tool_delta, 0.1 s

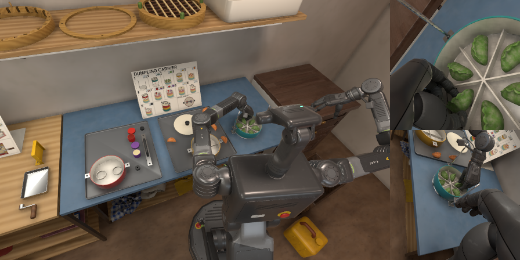R 707 714 704, 0 100 0, -97 0 25, 96, tips 15 -12 123, 21 106 124, 4 106 125, -13 107 122, -28 104 102. L 368 953 862, -11 99 9, -97 -9 -22, 11, tips 14 -29 124, 15 -67 125, 6 -44 70, -10 -40 62, -21 -40 57. Base. Camera 985, 4 78 63, 100 -5 0

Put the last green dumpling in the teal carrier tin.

R500500500500500500500t500500500r500500500l500500500 L500500500500500500503t500502500i500498500m500500500r500500500l500500500 B500500500
